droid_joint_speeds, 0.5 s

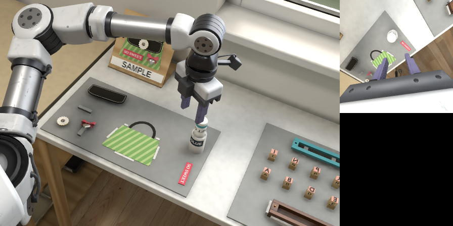R joints -53 108 76 105 68 98 130, 697 -24 187, -1 0 -100, -9 -100 0, 46. Torso joints 510. Camera 196 -434 875, 49 47 -74, 76 -65 9

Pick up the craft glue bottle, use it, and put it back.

[0.15, -0.07, 0.14, -0.24, 0.13, -0.04, 0.15, 0.58, 0.000]
